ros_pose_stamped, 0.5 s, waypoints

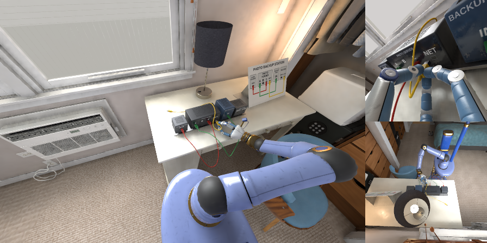R 418 -274 51, 87 49 -5, 18 -41 -89, 3, tips 0 -13 145, 3 2 141, -10 7 144. Base. Camera 14 125 654, 63 -22 -75, -33 -95 0
pose: {position: {x: 0.4184, y: -0.2737, z: 0.0512}, orientation: {x: -0.693, y: 0.213, z: -0.476, w: 0.498}}
gripper: {position: 0.0032}
thumb: {thumb_x: 0.0000, thumb_y: -0.0128, thumb_z: 0.1445}
index: {index_x: 0.0034, index_y: 0.0018, index_z: 0.1414}
middle: {middle_x: -0.0100, middle_y: 0.0069, middle_z: 0.1442}
base: {forward: 0.0000, left: 0.0000, turn_left: 0.000}

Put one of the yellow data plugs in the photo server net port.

pose: {position: {x: 0.4245, y: -0.2785, z: 0.0475}, orientation: {x: -0.689, y: 0.227, z: -0.491, w: 0.482}}
gripper: {position: 0.0000}
thumb: {thumb_x: -0.0010, thumb_y: 0.0010, thumb_z: 0.1357}
index: {index_x: -0.0008, index_y: -0.0013, index_z: 0.1385}
middle: {middle_x: 0.0058, middle_y: -0.0073, middle_z: 0.1312}
